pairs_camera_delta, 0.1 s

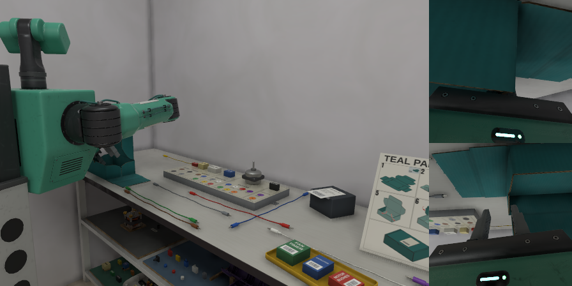R -479 54 1488, 39 74 55, -77 -7 63, 37. L -622 111 1735, 41 72 55, -69 -15 71, 3. Base. Camera 1254, 1 -98 -19

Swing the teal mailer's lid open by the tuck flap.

R: position x=+8 y=-20 z=-19 rotation rx=-6.4 ry=-6.6 rz=-0.6 grip=+4 | L: position x=-1 y=+6 z=+2 rotation rx=+0.4 ry=+0.1 rz=-0.5 grip=-2 | base forward=+0 left=+0 turn_left=+0.0
